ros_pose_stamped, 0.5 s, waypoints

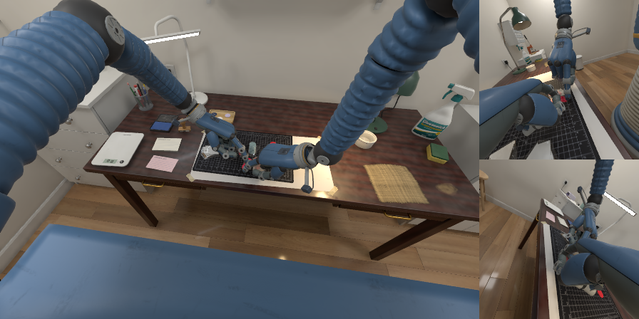R 598 -37 13, 13 4 -99, 43 90 10, 0, tips 56 124 151, 50 176 193, 9 64 103, -19 60 95. L 670 165 19, -26 -12 -96, -13 99 -9, 0, tips 56 -124 151, 51 -176 193, 9 -65 103, -18 -60 95. Camera 99 13 704, 64 9 -76, 15 -99 0
right_pose: {position: {x: 0.5978, y: -0.0366, z: 0.0130}, orientation: {x: 0.222, y: 0.973, z: 0.036, w: 0.057}}
right_gripper: {position: 0.0000}
right_thumb: {thumb_x: 0.0556, thumb_y: 0.1239, thumb_z: 0.1509}
right_index: {index_x: 0.0502, index_y: 0.1757, index_z: 0.1932}
right_middle: {middle_x: 0.0093, middle_y: 0.0642, middle_z: 0.1031}
right_ring: {ring_x: -0.0185, ring_y: 0.0599, ring_z: 0.0948}
left_pose: {position: {x: 0.6697, y: 0.1655, z: 0.0187}, orientation: {x: 0.060, y: -0.987, z: 0.054, w: 0.136}}
left_gripper: {position: 0.0000}
left_thumb: {thumb_x: 0.0560, thumb_y: -0.1237, thumb_z: 0.1513}
left_index: {index_x: 0.0505, index_y: -0.1756, index_z: 0.1929}
left_middle: {middle_x: 0.0093, middle_y: -0.0646, middle_z: 0.1031}
left_ring: {ring_x: -0.0179, ring_y: -0.0601, ring_z: 0.0952}

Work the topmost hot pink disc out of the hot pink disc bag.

right_pose: {position: {x: 0.5970, y: -0.0372, z: 0.0122}, orientation: {x: 0.225, y: 0.972, z: 0.034, w: 0.058}}
right_thumb: {thumb_x: 0.0555, thumb_y: 0.1239, thumb_z: 0.1508}
right_index: {index_x: 0.0498, index_y: 0.1754, index_z: 0.1930}
right_middle: {middle_x: 0.0093, middle_y: 0.0641, middle_z: 0.1042}
right_ring: {ring_x: -0.0185, ring_y: 0.0600, ring_z: 0.0947}
left_pose: {position: {x: 0.6779, y: 0.1646, z: 0.0167}, orientation: {x: 0.060, y: -0.987, z: 0.054, w: 0.136}}
left_thumb: {thumb_x: 0.0560, thumb_y: -0.1239, thumb_z: 0.1511}
left_index: {index_x: 0.0502, index_y: -0.1759, index_z: 0.1932}
left_middle: {middle_x: 0.0094, middle_y: -0.0646, middle_z: 0.1030}
left_ring: {ring_x: -0.0179, ring_y: -0.0602, ring_z: 0.0950}
